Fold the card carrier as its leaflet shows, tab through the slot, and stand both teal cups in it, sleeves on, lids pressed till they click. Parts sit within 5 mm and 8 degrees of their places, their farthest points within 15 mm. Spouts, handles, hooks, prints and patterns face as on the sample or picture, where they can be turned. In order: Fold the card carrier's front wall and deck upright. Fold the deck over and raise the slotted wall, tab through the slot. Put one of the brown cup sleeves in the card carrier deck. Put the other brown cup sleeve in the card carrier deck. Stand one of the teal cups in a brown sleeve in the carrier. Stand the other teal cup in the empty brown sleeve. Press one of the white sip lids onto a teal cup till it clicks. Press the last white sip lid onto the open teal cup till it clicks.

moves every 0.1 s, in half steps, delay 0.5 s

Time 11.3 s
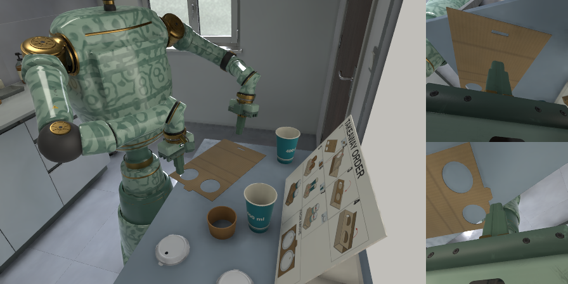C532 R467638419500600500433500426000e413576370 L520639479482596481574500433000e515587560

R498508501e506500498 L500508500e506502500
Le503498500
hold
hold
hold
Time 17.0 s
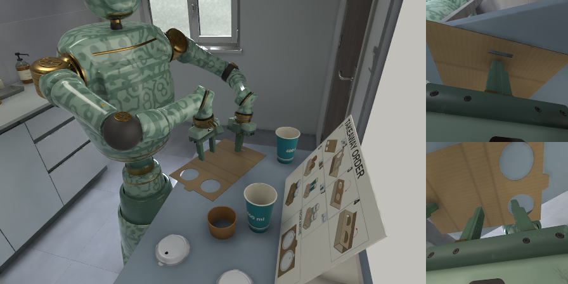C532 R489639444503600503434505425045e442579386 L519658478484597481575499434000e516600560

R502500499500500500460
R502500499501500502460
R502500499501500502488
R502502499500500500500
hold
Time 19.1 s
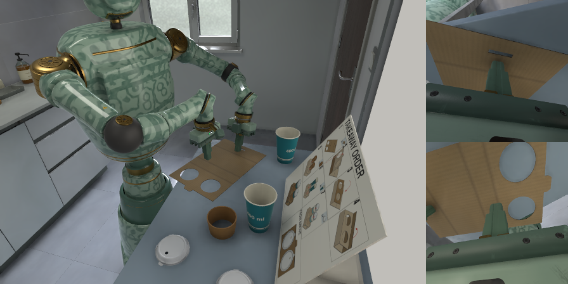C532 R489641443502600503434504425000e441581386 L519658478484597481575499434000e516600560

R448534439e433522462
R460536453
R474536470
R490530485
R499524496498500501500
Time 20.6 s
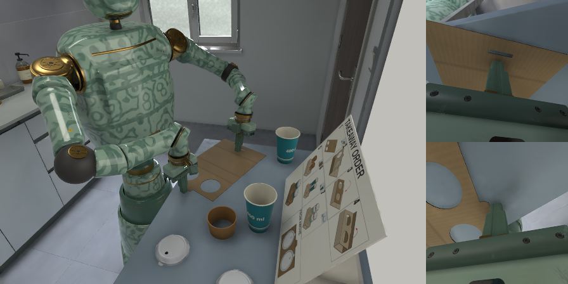C532 R468658420500600500434500425000e417590370 L519658478485597481575499434000e516600560

R507498505
R507492505
R508482506
R508474506
R509474508
R509478508
R508486506
hold
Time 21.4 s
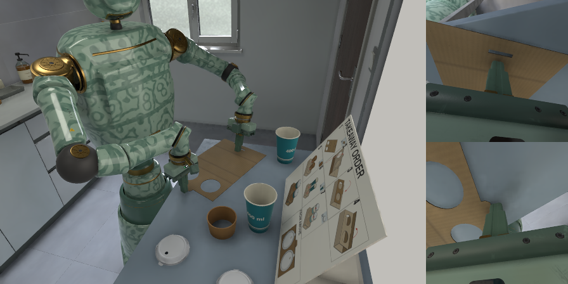C532 R468658420499600499434499425000e418590371 L519658478484597481575499434000e516600560

hold
hold
R508492506
R509482508
R515468514
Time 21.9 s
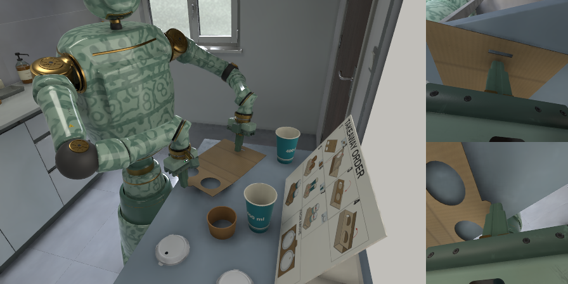C532 R469653420499600499434499425000e419586370 L519658478484597481575499434000e516600560

R520456520
R528448526
R534448534
R538450538
R541454541
R538460538
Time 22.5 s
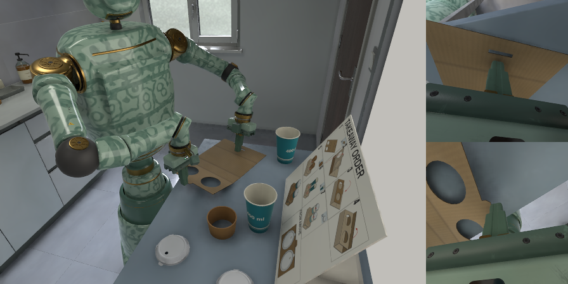C532 R469649421499600499434499425000e421584370 L519658478485597482575499434000e516600560

R533464532
R521472519503500497500e513490510
R508484503505500496500
R495512491506500495500
R487540485508500493540
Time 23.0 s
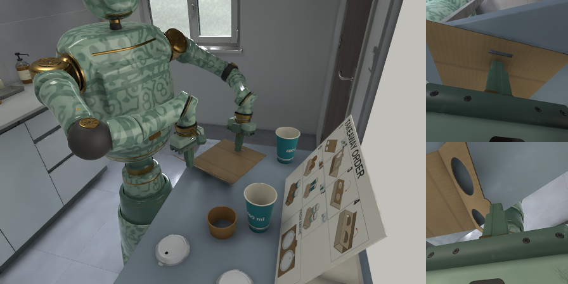C532 R475635428499600499434499425000e430574373 L519658479485597482575499434000e516600560

R484564482506500495540
R486576483502500496540
R492578491500500497540
R500570500502500499531
R512538511
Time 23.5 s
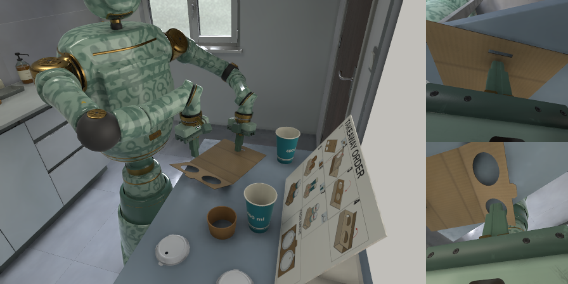C532 R479630432501600502434502425000e432572374 L519658479484597481575499434000e516600560

R521502521e520510520
R529468531
R533450535
R542446546
R547456552
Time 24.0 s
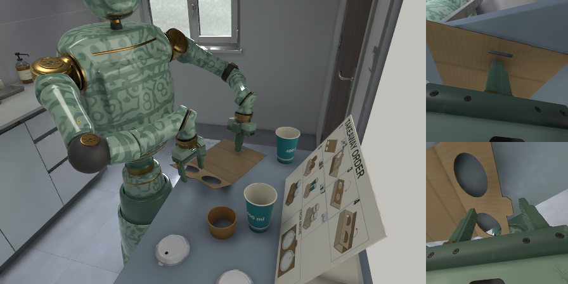C532 R476649429504600505434507425075e425586373 L519658479484597481575499434000e516600560

R543474547500500500500
R534492537498500501470
R521510521
R509522508498500501500
R503520500
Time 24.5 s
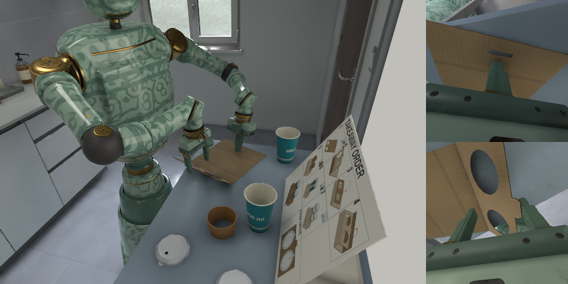C532 R482641436504600505434506425075e434582379 L519658479485597482575499434000e516600560

R502512499
hold
hold
R503500500500500500460
R503500500500500500460
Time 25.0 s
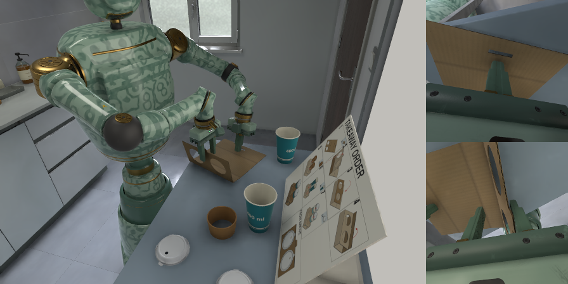C532 R489640444502600503434504425045e442580387 L519658479484597481575499434000e516600560

R502500499500500500476
hold
hold
hold
R505494503495500504500
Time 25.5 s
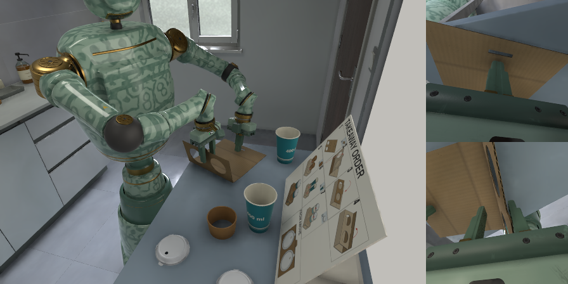C532 R489641444502600503434504425024e442581387 L519658479484597481575499434000e516600560

R511482509492500507500
R521466521488500510500
R532456531486500512500
R543456544489500509500
R550464552494500505500e541474575
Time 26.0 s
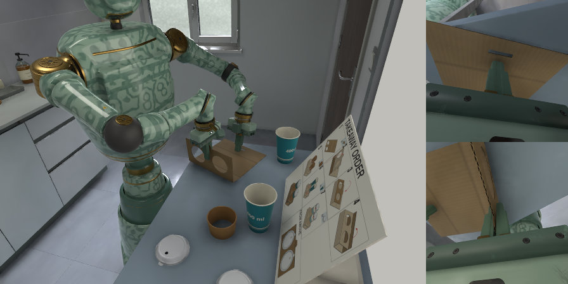C532 R490641444503600504434505425001e442581387 L519658479484597481575499434000e516600560

R545472549497500503500e530486566
R537474540500500500500
R528464529
R521450521
R521438519
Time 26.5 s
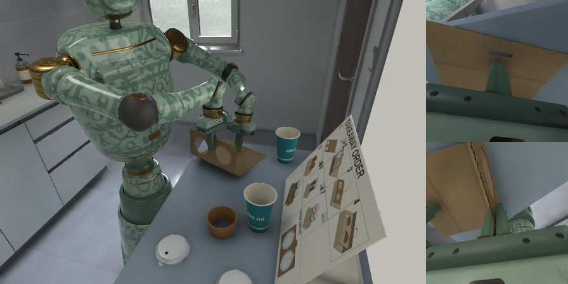C532 R494633449492599492435489425001e452570399 L519658478485597481575499434000e516600559

R523434520
R519448516
R510472505502500499500
R494504487500500500500
R480528470498500501500
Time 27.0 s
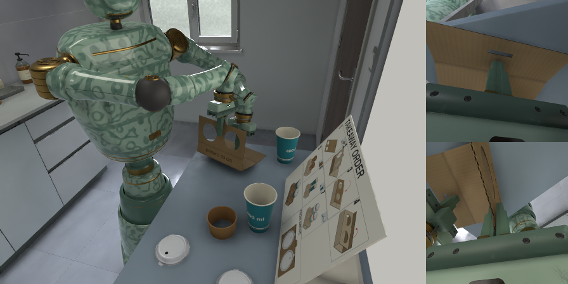C532 R502624458490599489435485425001e458564412 L519658478484597481575499434000e516600560

R468546459497500503500
R465554456497500503500e482538452
R469562461495500504500
R475568468492500507500
R482572476489500509500
